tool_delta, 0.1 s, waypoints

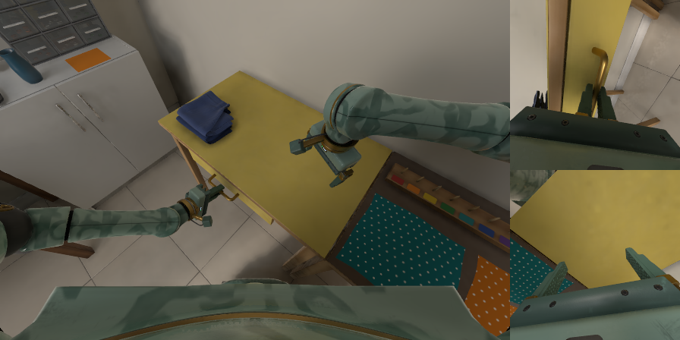R 173 413 276, 7 98 17, -45 -12 88, 108. L -126 616 302, 58 43 69, -29 90 -33, 11. Base. Head 0 58. Camera 1306, 0 85 53, 100 0 0

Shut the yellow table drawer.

R501500500 L500492511501500501489 B500500500 E499500
